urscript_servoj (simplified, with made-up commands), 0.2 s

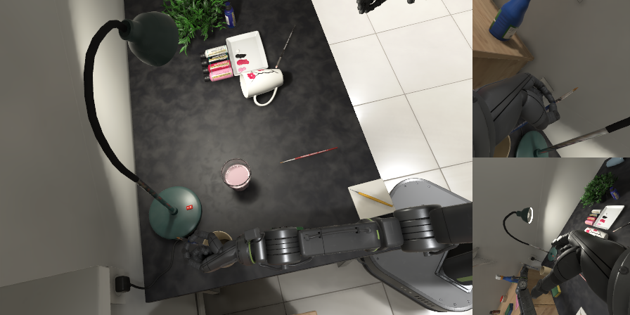R joints 23 32 -12 123 -101 59 -97, 477 -69 1176, -12 99 -1, 93 11 -35, 81, tips 13 -10 103, 18 89 104, 3 90 105, -11 90 102, -24 88 86. L joints 20 5 40 88 3 -25 84, 587 544 1014, 100 1 -5, 2 -98 17, 0, tips 15 -31 90, 16 -44 92, 6 -38 52, -9 -36 47, -18 -35 43. Torso joints 794. Camera 341 535 1735, 33 -26 -91, -82 -56 -14
right: servoj([0.3991, 0.5665, -0.2012, 2.1418, -1.7641, 1.0273, -1.6936])
right: rq_move(0)
right: set_thumb([0.013, -0.010, 0.103])
right: set_index([0.018, 0.089, 0.104])
right: set_middle([0.003, 0.090, 0.105])
right: set_ring([-0.011, 0.090, 0.102])
right: set_little([-0.024, 0.088, 0.086])
left: servoj([0.3468, 0.0804, 0.7058, 1.5387, 0.0483, -0.4304, 1.4712])
left: rq_move(255)
left: set_thumb([0.015, -0.031, 0.090])
left: set_index([0.016, -0.044, 0.092])
left: set_middle([0.006, -0.038, 0.052])
left: set_ring([-0.009, -0.036, 0.047])
left: set_little([-0.018, -0.035, 0.043])
set_torso([0.794])

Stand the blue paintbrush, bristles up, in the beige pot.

left: servoj([0.3692, 0.0605, 0.7280, 1.5298, 0.0195, -0.4201, 1.4795])
left: rq_move(254)
left: set_thumb([0.016, -0.038, 0.087])
left: set_index([0.017, -0.037, 0.088])
left: set_middle([0.006, -0.038, 0.053])
left: set_ring([-0.009, -0.036, 0.046])
left: set_little([-0.018, -0.034, 0.043])
